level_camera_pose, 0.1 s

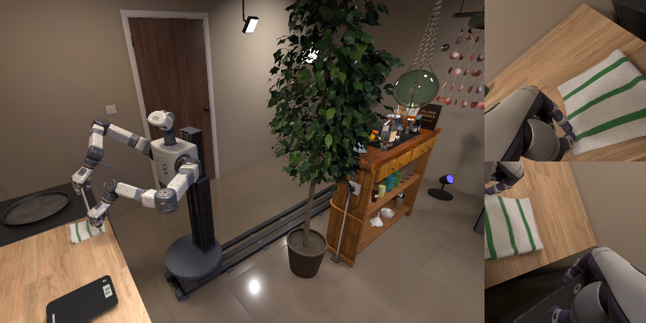R -902 748 1190, -29 95 10, -32 0 -95, 20, tips 15 22 124, 15 72 126, 6 43 74, -10 41 65, -21 39 59. L -754 849 1019, -6 100 -6, 72 8 69, 0, tips 16 -40 122, 17 -53 122, 6 -44 72, -10 -40 64, -21 -39 58. Base. Camera 1801, -1 44 90, 100 2 0
R275687547471595510468500405020t500500500i500500500m500500500r500500500l500500500 L311712505494600494572508569000t500500500i500500500m500500500r500500500l500500500 B500500500

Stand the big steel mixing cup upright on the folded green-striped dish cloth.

R275687547471595510468500405021t499500500l501500499 L315707500494600494572508569007t499509502i499491503m500500503r500500502l500500502
